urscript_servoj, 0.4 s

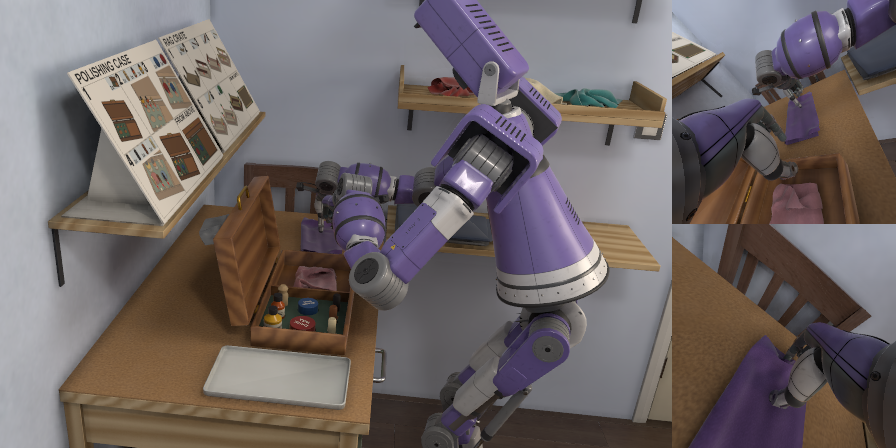R joints 59 12 -26 67 -12 -92 82, 593 -261 15, 0 0 -100, 39 -92 0, 32, tips 15 14 124, 15 79 125, 6 43 74, -10 41 66. L joints 50 35 -45 125 38 -66 13, 432 10 132, 14 -15 -98, -65 73 -20, 24, tips 15 -20 124, 15 -74 126, 6 -44 74, -10 -40 66. Torso joints 464. Base. Camera -147 1474 826, 34 -85 -39, -92 -39 5
servoj([1.0283, 0.2160, -0.4469, 1.1652, -0.2133, -1.6120, 1.4269]) # right
rq_move(169) # right
set_thumb([0.015, 0.014, 0.124]) # right
set_index([0.015, 0.079, 0.125]) # right
set_middle([0.006, 0.043, 0.074]) # right
set_ring([-0.010, 0.041, 0.066]) # right
servoj([0.8806, 0.6061, -0.7924, 2.1855, 0.6572, -1.1516, 0.2336]) # left
rq_move(192) # left
set_thumb([0.015, -0.020, 0.124]) # left
set_index([0.015, -0.074, 0.126]) # left
set_middle([0.006, -0.044, 0.074]) # left
set_ring([-0.010, -0.040, 0.066]) # left
set_torso([0.464])
set_base([0.000, 0.000, 0.0000])

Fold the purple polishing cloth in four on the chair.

servoj([1.0257, 0.2145, -0.4476, 1.1552, -0.2133, -1.6024, 1.4303]) # right
rq_move(235) # right
set_thumb([0.016, 0.033, 0.121]) # right
set_index([0.016, 0.061, 0.122]) # right
set_middle([0.006, 0.043, 0.071]) # right
set_ring([-0.010, 0.041, 0.063]) # right
servoj([0.8833, 0.6039, -0.7928, 2.1829, 0.6579, -1.1530, 0.2330]) # left
set_ring([-0.010, -0.041, 0.065]) # left
set_base([0.000, 0.000, 0.0002])
